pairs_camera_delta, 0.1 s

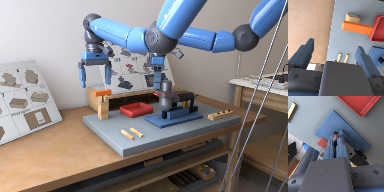R 55 -44 1046, -2 96 27, 8 -26 96, 9. L -190 -52 990, -2 96 27, 84 -13 53, 94. Base. Camera 419, 2 -96 -27

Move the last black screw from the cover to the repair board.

R: position x=+0 y=-7 z=-2 rotation rx=+0.0 ry=+0.3 rz=+0.1 grip=-8 | L: position x=+0 y=+0 z=+0 | base forward=+0 left=+0 turn_left=+0.0
